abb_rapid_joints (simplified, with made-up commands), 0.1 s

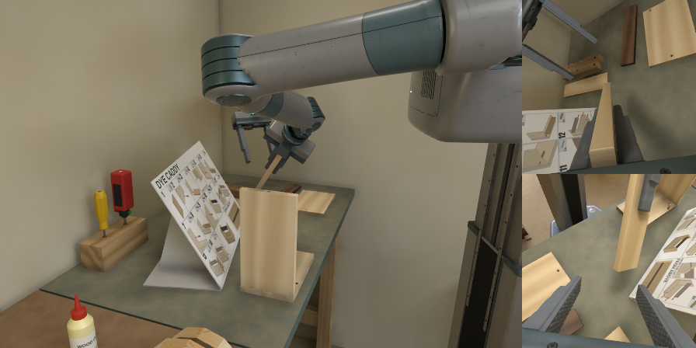R joints 79 69 -101 84 123 -79 -113, 489 -448 198, -28 50 -82, 88 48 0, 82. L joints 82 -6 -114 110 25 -55 -144, 443 -291 213, 34 -63 -69, -85 12 -52, 15. Torso joints 866. Base. Camera 395 825 538, 7 -95 -30, -100 -7 0
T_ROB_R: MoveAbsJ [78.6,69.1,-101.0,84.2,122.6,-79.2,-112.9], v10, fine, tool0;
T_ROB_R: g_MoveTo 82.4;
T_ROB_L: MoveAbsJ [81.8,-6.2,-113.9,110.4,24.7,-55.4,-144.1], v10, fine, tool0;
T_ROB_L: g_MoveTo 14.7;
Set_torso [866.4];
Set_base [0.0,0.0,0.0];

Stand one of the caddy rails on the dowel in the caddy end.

T_ROB_R: MoveAbsJ [78.5,69.1,-101.0,84.1,122.6,-79.1,-113.0], v10, fine, tool0;
T_ROB_L: MoveAbsJ [79.1,-2.2,-108.5,111.5,32.4,-58.3,-136.4], v300, fine, tool0;
T_ROB_L: g_MoveTo 0.1;
Set_torso [867.4];
Set_base [-0.1,-0.1,0.0];
